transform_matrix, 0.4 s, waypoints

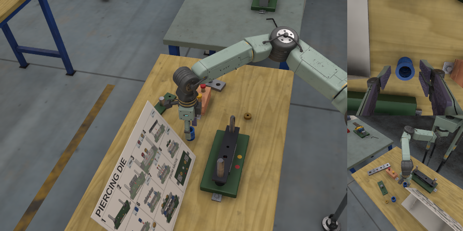R 801 54 51, 1 0 -100, 11 -99 1, 57. Base. Camera 520 863 1048, 26 -63 -73, -95 -30 -8
matrix: 0.994 0.107 0.008 0.801 0.107 -0.994 -0.004 0.054 0.007 0.005 -1.000 0.051; gripper: 0.057
base: 0.000 0.000 0.000

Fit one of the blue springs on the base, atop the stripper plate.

matrix: 0.994 0.107 0.008 0.801 0.107 -0.994 -0.004 0.054 0.007 0.005 -1.000 0.042; gripper: 0.005
